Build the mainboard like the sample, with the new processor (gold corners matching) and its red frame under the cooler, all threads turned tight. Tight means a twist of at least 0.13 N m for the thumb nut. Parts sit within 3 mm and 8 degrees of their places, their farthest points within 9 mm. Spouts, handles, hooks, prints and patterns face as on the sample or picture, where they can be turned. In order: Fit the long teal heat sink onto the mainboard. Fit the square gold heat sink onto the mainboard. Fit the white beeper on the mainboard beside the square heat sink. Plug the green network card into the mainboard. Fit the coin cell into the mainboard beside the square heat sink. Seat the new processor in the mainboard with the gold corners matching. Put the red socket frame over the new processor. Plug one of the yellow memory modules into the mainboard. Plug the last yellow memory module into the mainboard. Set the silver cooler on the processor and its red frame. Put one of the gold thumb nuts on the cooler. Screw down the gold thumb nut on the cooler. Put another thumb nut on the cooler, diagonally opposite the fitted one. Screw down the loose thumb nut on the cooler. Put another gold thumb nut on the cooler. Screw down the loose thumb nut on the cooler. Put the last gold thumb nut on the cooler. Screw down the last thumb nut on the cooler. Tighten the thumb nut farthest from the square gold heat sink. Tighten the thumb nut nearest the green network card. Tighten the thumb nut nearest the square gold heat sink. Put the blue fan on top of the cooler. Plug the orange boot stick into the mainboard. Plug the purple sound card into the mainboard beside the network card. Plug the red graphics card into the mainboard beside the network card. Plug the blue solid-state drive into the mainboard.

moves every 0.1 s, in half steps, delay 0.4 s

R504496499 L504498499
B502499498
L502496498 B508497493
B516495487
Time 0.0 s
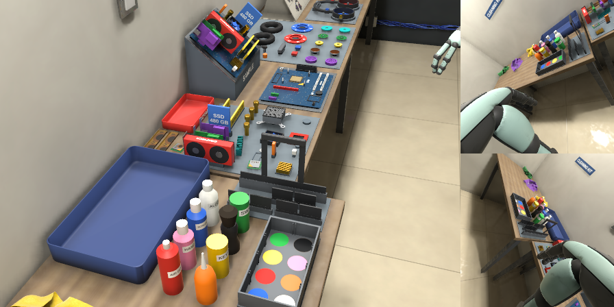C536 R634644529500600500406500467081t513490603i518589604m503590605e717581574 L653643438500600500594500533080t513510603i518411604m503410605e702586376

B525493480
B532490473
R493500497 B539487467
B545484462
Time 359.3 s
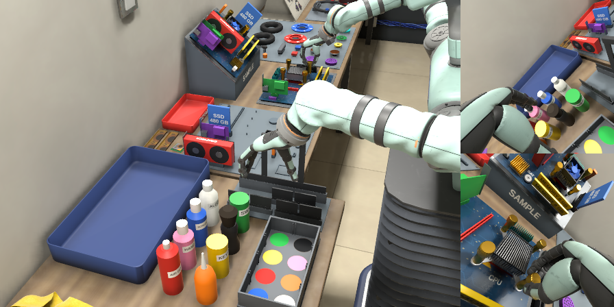C536 R563697653501600499421501562010t512528604i520550605m505551605e652628637 L512654440506600498594494466080t513510603i518411604m503410605e591609388

R501496501501608499500t500505499i500498499m500498499e409510491
R501494501503592497500t500499500i500501500m500501500
R500494500503516497500i500502500m500502500
R501496499501436499500t501499500i500503500m500502500
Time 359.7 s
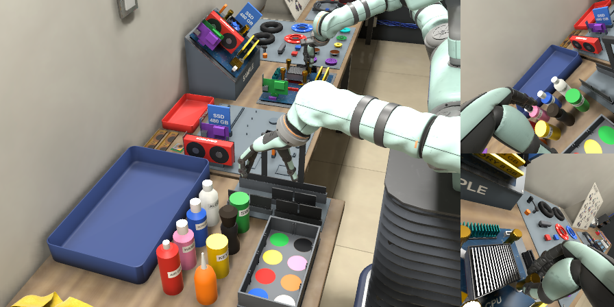C536 R563697653499600499490501600010t513527605i520550605m505550605e640632638 L512654440506600498594494466080t513510603i518411604m503410605e591609388

R504496498500400500500t501498500i500503500m500502500
R504496498500394500500t500495499i500505500m500505499
R501496499500392500500
R500498497500392500500t500498500m500503500
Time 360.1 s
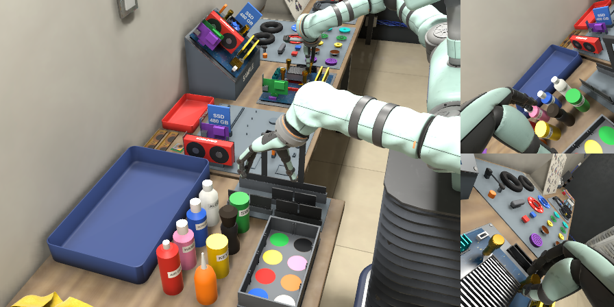C536 R562697654500600500524500597014t512525605i520551605m505553606e627634637 L512655440506600498594494466080t513510603i518411604m503410605e591609388

R503498497500394500500
R504498498497398500500m501500500
R503496500499406501500i500501500
R503494503500414503500
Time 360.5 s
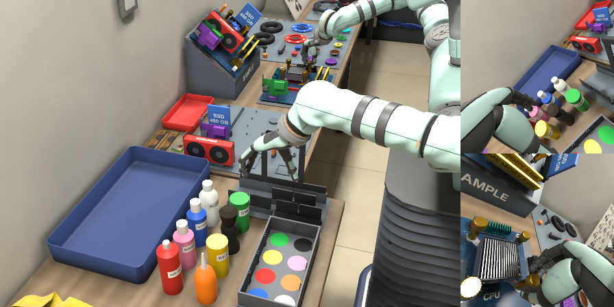C536 R562697653501600500447500585023t513521604i520556605m505557605e644631638 L513654440506600498594494466080t513510603i518411604m503410605e591609388

R503496503499416501500t500505499i500497500m500496500
R501496501499410501500t500506499
R501498499499402501500t500506500m500496501
R501496499499398501500i500496500m500495500e444538509
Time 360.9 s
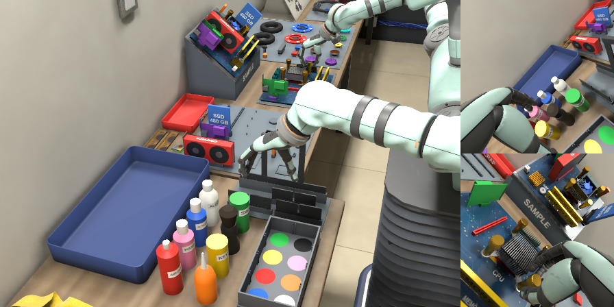C536 R563697653501600501404501527023t513521605i520557605m506557605e653628637 L512654440506600498594494466080t513510603i518411604m503410605e591609388

R501496499499408501500t500498500m500495500
R500496497500482500500i500496501m500500499
R501496496501562499500i500496500
R504496496501596499500t500501500i500499500m500499500
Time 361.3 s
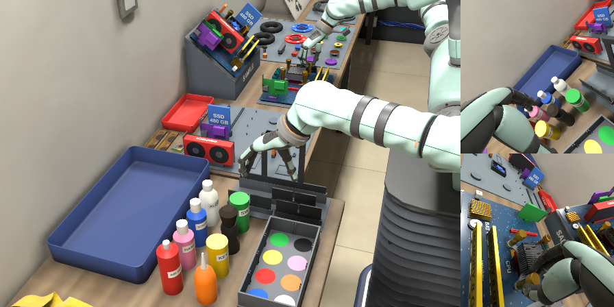C536 R563697653500600500409501459015t513526604i520554605m506554606e649632638 L512654440506600498594494466080t513510603i518411604m503410605e591609388

R504496498501600501500t500508498i499498498m500495499
R501496499501594501500t501513497i499495498m499492498
R499498499500586503500t501516495i499493497m499490496
R499498499500586503500m499490496
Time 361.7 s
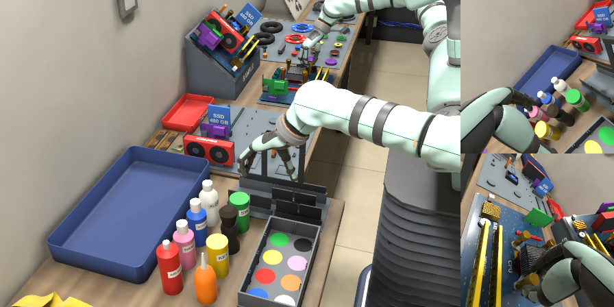C536 R563697653501600500407501463015t513524604i520550606m506553605e647634639 L512654441506600498594494466080t513510603i518411604m503410605e591609388

R500496500500590500500
R499496501501596501500m500490496
R499496501501604501500e448514507
R500496503501608501500
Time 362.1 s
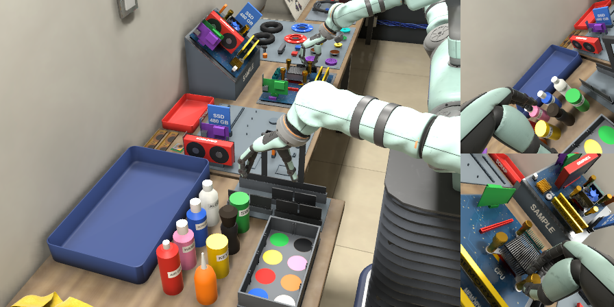C536 R563697653501600500405501531010t513528604i520549605m505552606e653628637 L512654440506600498594494466080t513510603i518411604m503410605e591609388

R501496501500608500500
R501496501500608500500t500511496i499496499m499493497
R501496501501608499500t500504499i500499500m500498499
R503496500501600499500t500500499i500501500m500501500
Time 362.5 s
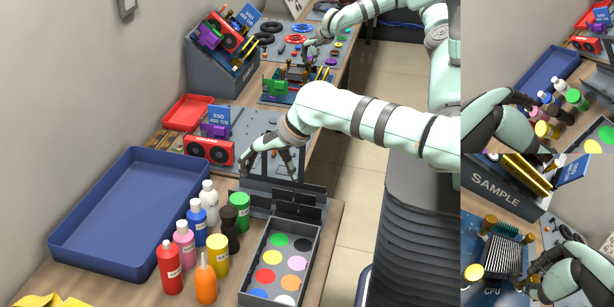C536 R562697653500600500451500587010t513527604i520549604m506551606e647630638 L512654440506600498594494466080t513510603i518411604m503410605e591609388

R503496500501562499500t500499500i500502500m500502500
R501496499500522497500t500499500i500503500m500502500
Rt500498500i500503500m500502500
R504498498500502500500t501497500i500504500m500503500
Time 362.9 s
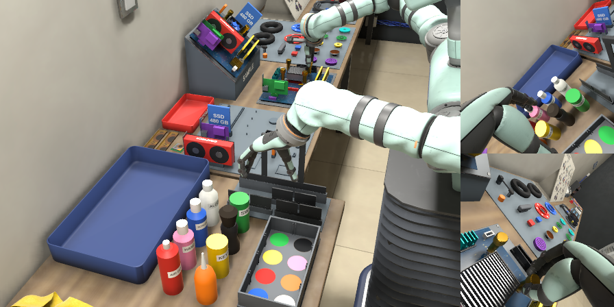C536 R562697654500600500529500596012t513526604i520549605m505551606e630634638 L512654440506600498594494466080t513510603i518411604m503410605e591609388

Rm500503500
Rt500499500i500503500m500503499
R500496500499492501500i500503500
R501496499499454501500i500503501
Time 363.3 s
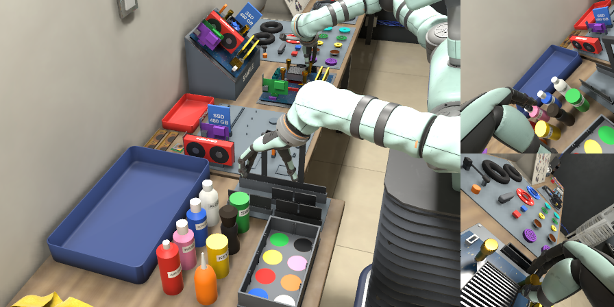C536 R562697654501600500546499589017t513524604i520552604m505554606e624634636 L512654440506600498594494466080t513510603i518411604m503410605e591609388

R503498497500414500500e564496512
R504498498500396500500t500499500
R503496497499392501500
R501496499499392501500
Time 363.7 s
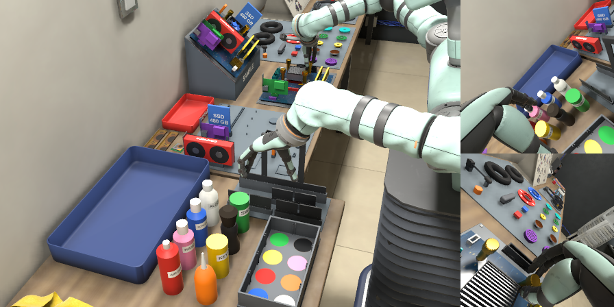C536 R562697654500600500540500591022t513522604i520555604m505557605e624634636 L512655440506600498594494466080t513510603i518411604m503410605e591609388

R501496499500392500500
R503498497499396501500
R503498497499400501500
R503496500499406501500
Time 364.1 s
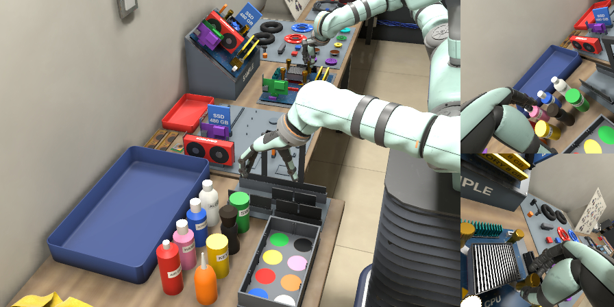C536 R562697653501600500465500594023t513522604i520557605m505557605e640632638 L513654440506600498594494466080t513510603i518411604m503410605e591609388

R504494501499414501500
R501496501499416501500t500503500i500496500m500497500
R501496501499410501500t500504500i500495500m500496500
R501496499499402501500i500494500m500496500
